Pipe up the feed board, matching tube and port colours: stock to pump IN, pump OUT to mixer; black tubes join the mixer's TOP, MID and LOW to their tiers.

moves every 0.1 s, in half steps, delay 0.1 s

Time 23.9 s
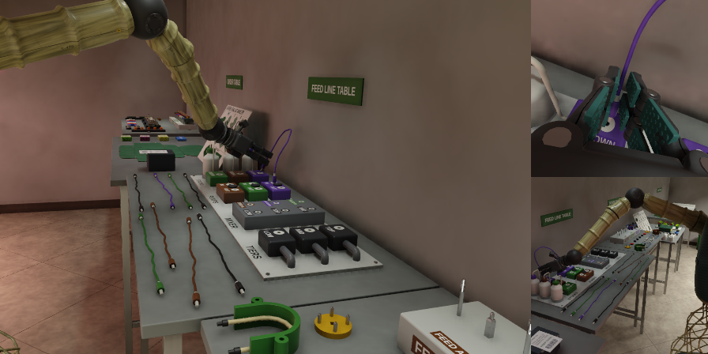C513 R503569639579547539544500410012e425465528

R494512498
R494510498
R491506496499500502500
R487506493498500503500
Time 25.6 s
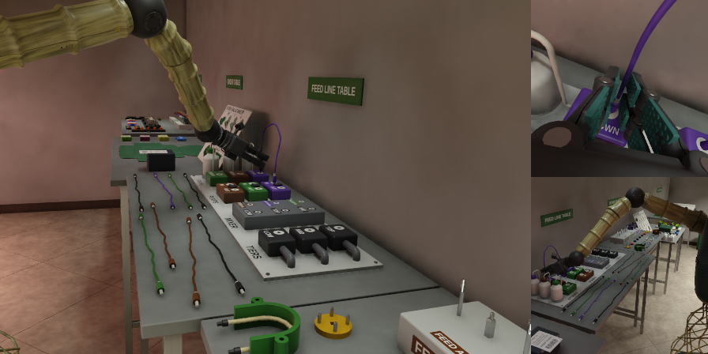C513 R499571637579548538544500410012e425464528

hold
R498514499
R498526499498500503500
R497538498496498505500
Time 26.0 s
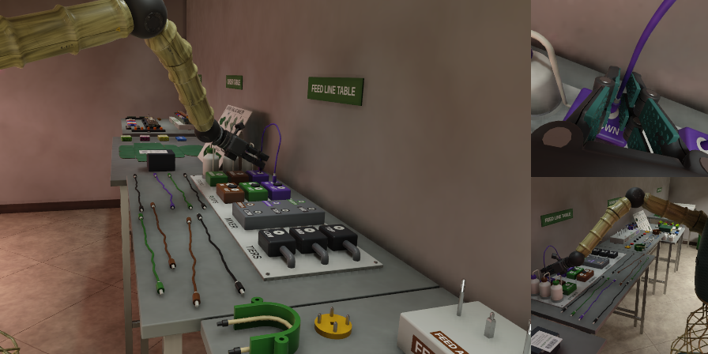C513 R499571637579548538544500410011e425465528

R497544498
R497550498495500506500
R497550498
R497534498
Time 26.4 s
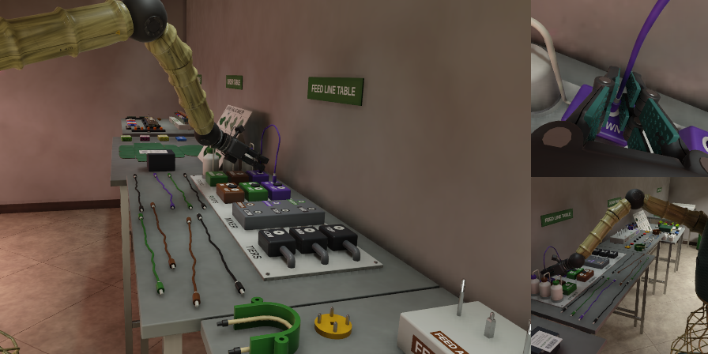C513 R499573637579548538544500410011e425466529

R498518499498500503500
R498506499499500502500
R500498500
R500494500
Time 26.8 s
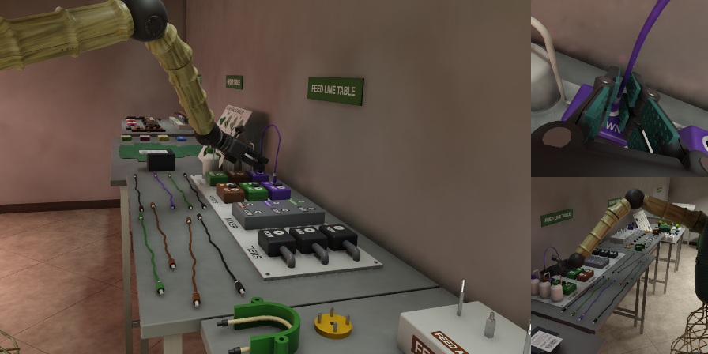C513 R499573637579548538544500410011e425465529

R500494500500500500500
hold
hold
R498498499
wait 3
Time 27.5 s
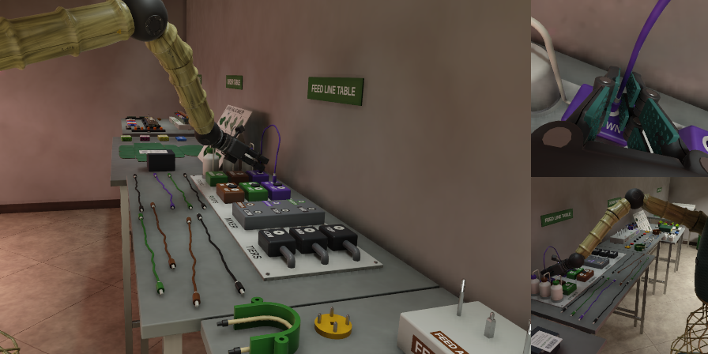C513 R499573637579548538544500410011e425465529

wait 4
R500498500500500500510
R500498500500500500509
hold
hold
hold
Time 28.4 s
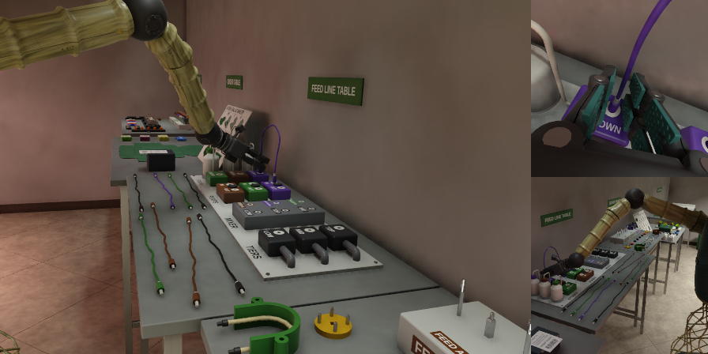C513 R499573637579548538544500410021e425465529

R491494496
R478484489
R461470479
R442458471
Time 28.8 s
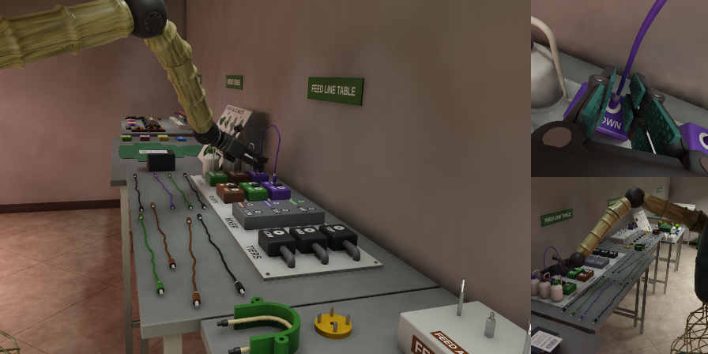C513 R496571635579548538544500410021e424460527

R427454462498496503500
R418458456495492506500
R416464452496488509500e492428450
R416472449495486511500e495434442
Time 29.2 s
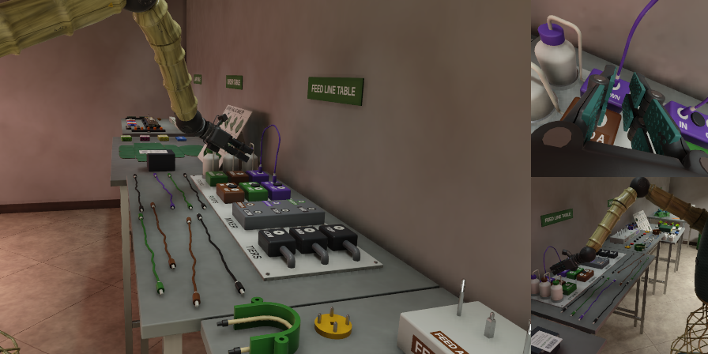C513 R480562627575551541548500412021e421444518

R414476445491482513500e493436441
R416478442491482513500
R424482430489480515500
R439488417488478516500
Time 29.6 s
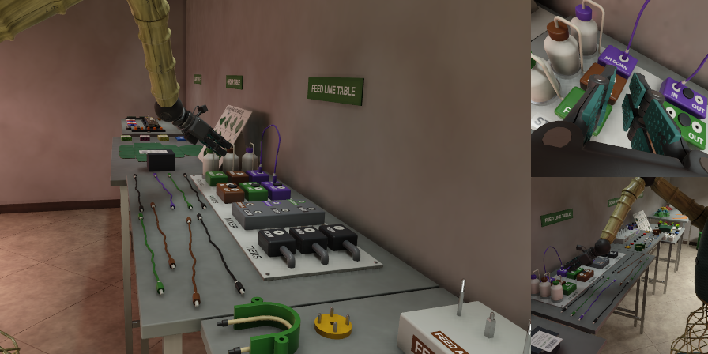C513 R461556614565560547559500419021e419430505

R463494404489478515500
R485502398488480513500e512466402
R502508398488480513500
R511508397489480512500
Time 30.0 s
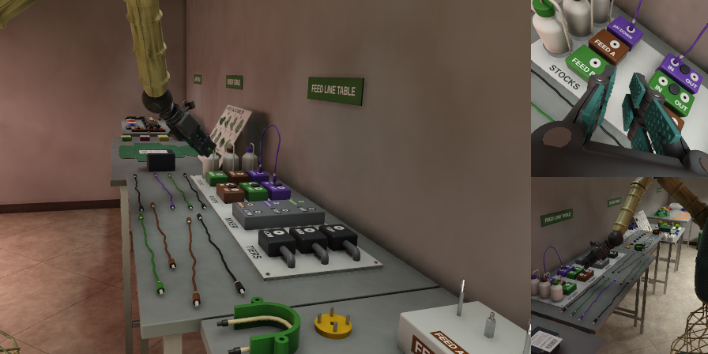C513 R455556593551570551571500430021e422422484

R513508396487482511500
R515510397487482511500
R515510397487482511500
R516510396486482509500
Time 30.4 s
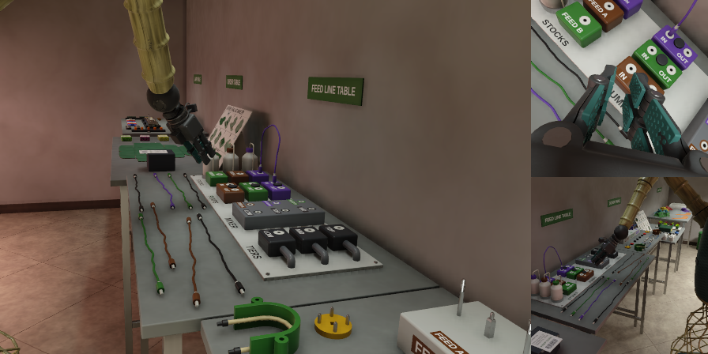C513 R458557571538577551580500440021e421417467

R515510395486482509500
R513510396487482508500
R515512395485482507500
R515512395485482507500
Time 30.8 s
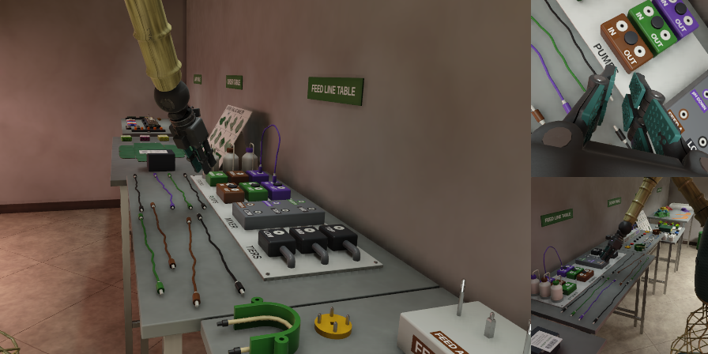C513 R461560548526584548588500452021e416412456

R515510397485482507500
R513510396485482507500
R515510395484482505500e480480493
R515510395484482505500e483484500
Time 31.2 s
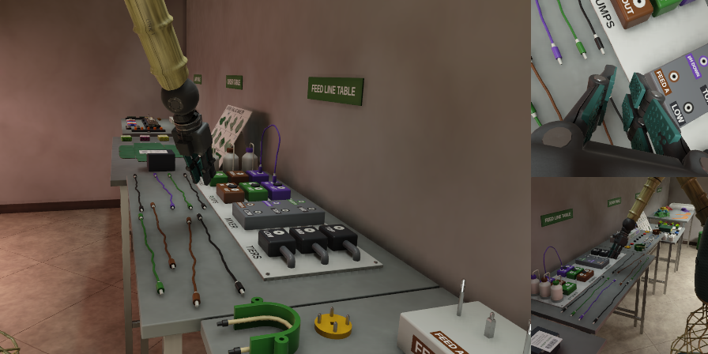C513 R463562524515590542594500465021e412408451

R515510397485482504500e487488498
R513510396485482504500e490492497
R512512395483482503500e492494497
R513512393483480503500
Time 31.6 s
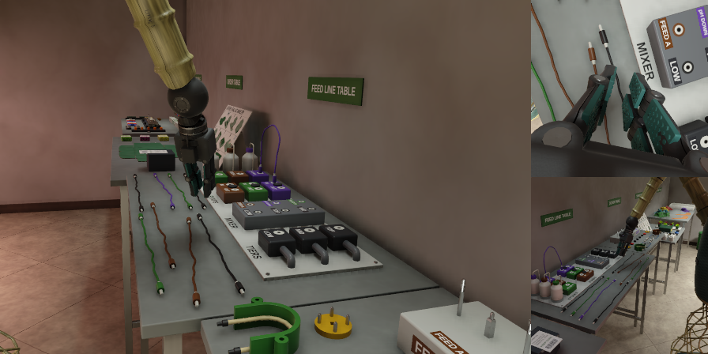C513 R466564501507594534598500478021e410406447

R513510396483480503500
R512510395483482503500
R512510395483482500500
R512510395483482500500e501502498
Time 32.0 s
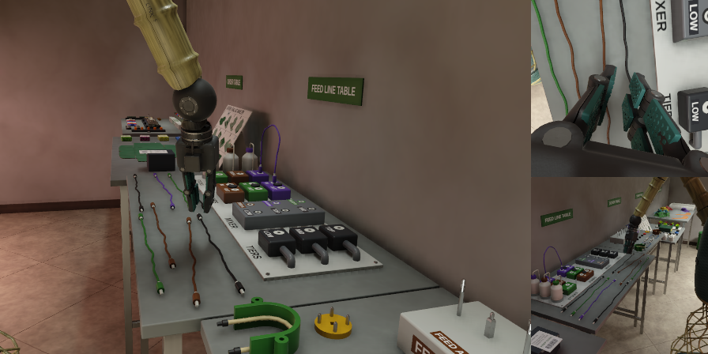C513 R468567478501597523600500492021e410406444

R512512395483482500500e503504500
R513512393484482498500e506506495
R512512395484482498500
R511510392484482498500
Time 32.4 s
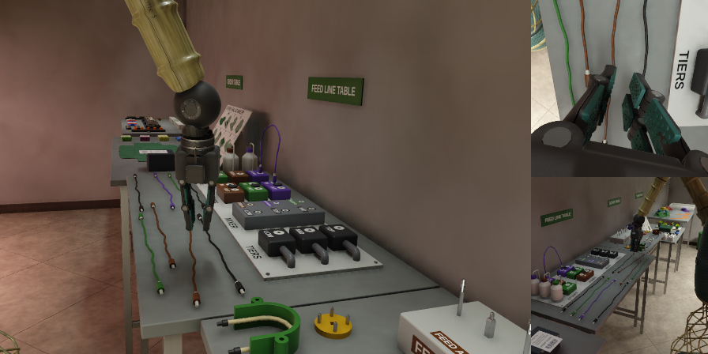C513 R471569455499599513600500506021e411408441

R510516398484482498500
R508526407485484497500
R507538429487488498500
R507546460
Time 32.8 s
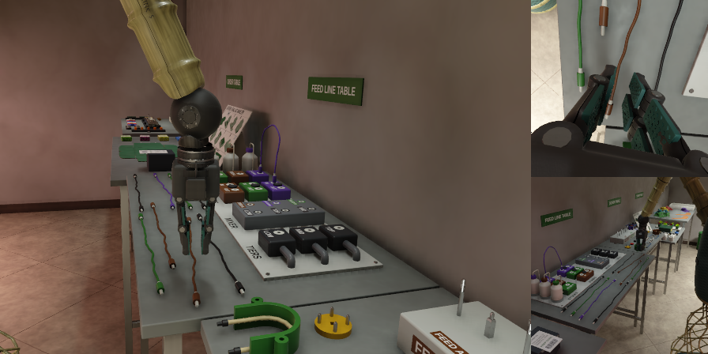C513 R472574434500600502598500519021e415412436

R503540482496498499500
R501526496
R499512502
R499502502
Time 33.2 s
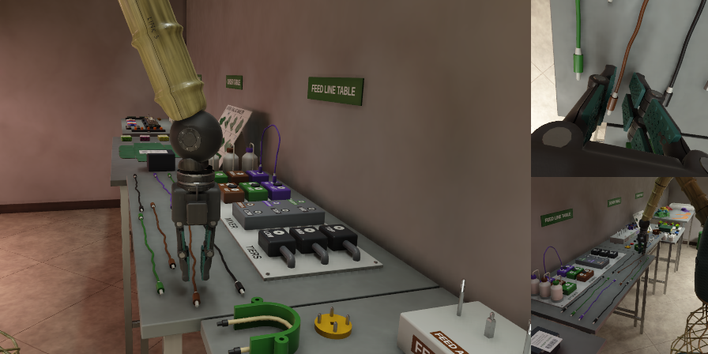C513 R473582430500600500598500520021e420416436

hold
hold
R501500498
R503506490
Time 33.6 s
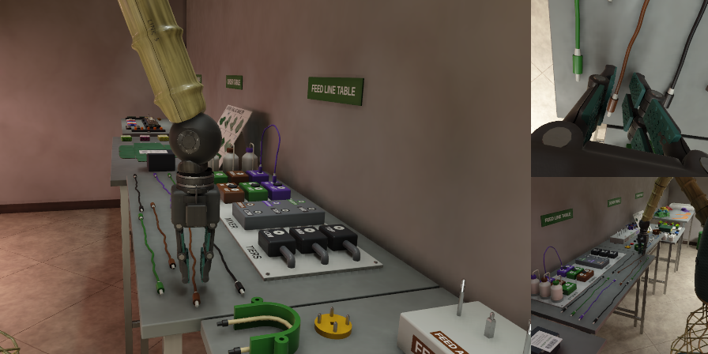C513 R473582430500600500598500520021e420416436

R505514479500502500500
R504522481
R501526491
R500522497
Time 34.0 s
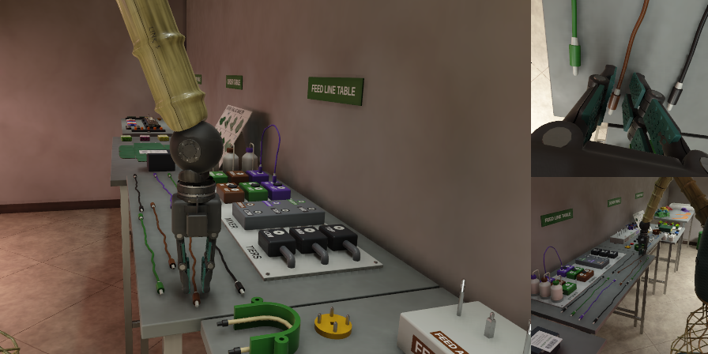C513 R474587427500600500598500519021e422420433

R499516502
R499512502
R500508500
R500506500500500500490
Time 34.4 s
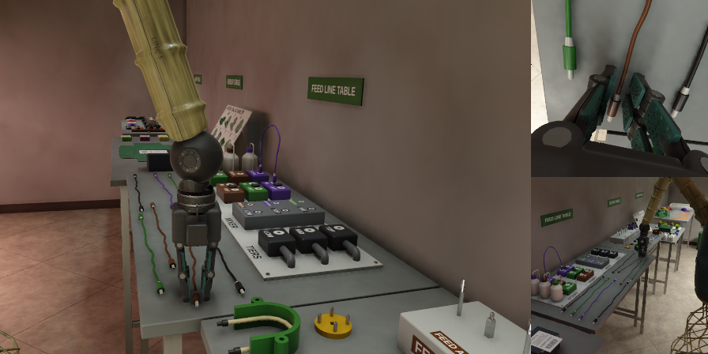C513 R474589427500600500598500519021e424422433

hold
hold
hold
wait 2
R500490500e493492503
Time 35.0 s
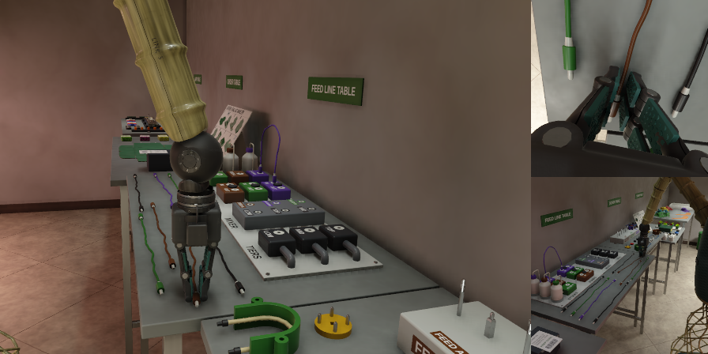C513 R474589427500600499598500519012e424422433

R500474507503502500500e485482504
R500458534507504500500
R497450565512506501500
R498458588515510503500
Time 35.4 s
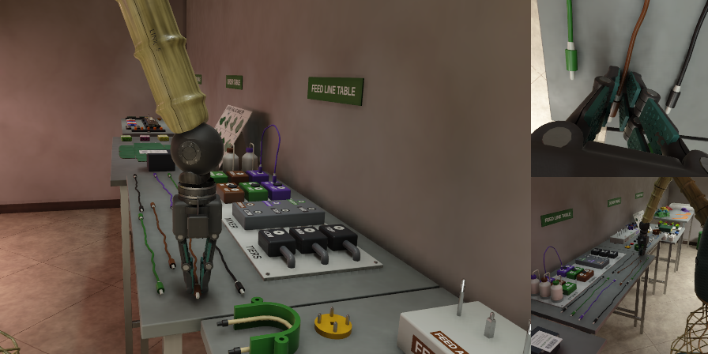C513 R474583432500600503598500517012e419416434

R500470602519512504500
R501478607522512504500
R500478609522512504500
R500476609522512501500e495498489
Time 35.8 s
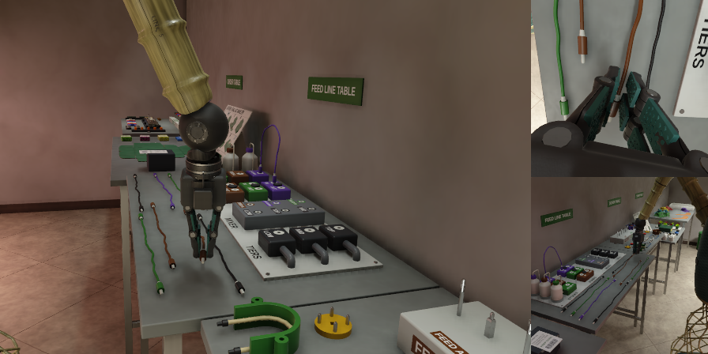C513 R474577454498599517600500509012e417414433

R500474609522512501500
R500476609522512501500
R500478606523514499500
R499478608523514499500
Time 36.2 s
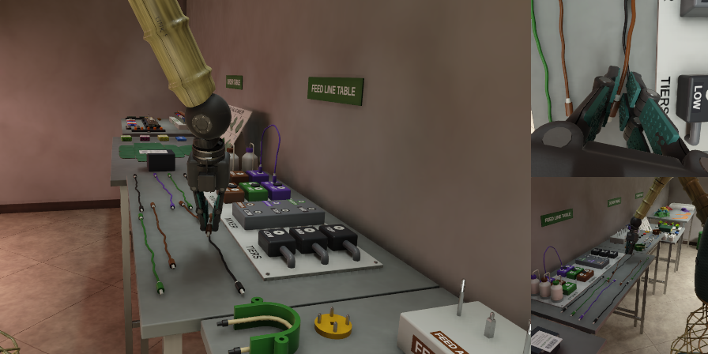C513 R474571478500595532600500499012e417415431

R499476608523512499500
R499476608521512498500
R499476608522512496500e516522485
R499478608522514496500e520528482
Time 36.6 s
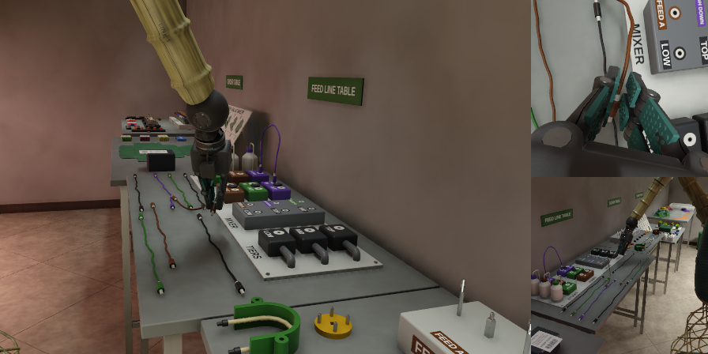C513 R474566502505589546599500490012e419418428

R500478609522514496500e525536476
R499478608522512496500e530542475
R499478608522512496500e535548476
R499480610524514495500e541560478
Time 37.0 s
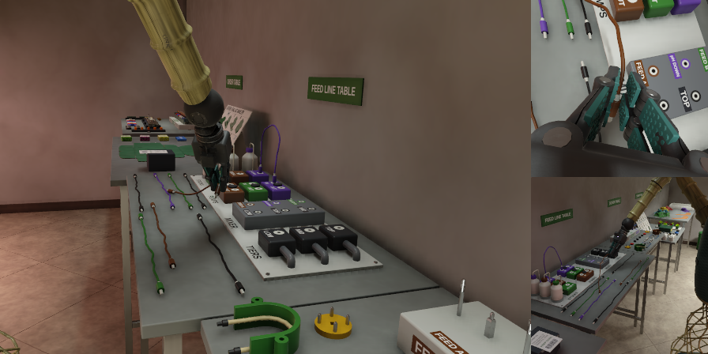C513 R474562525512580559598500480012e425425426

R500484609524514495500
R501490607522512494500
R503492608522512494500
R505496610523514492500
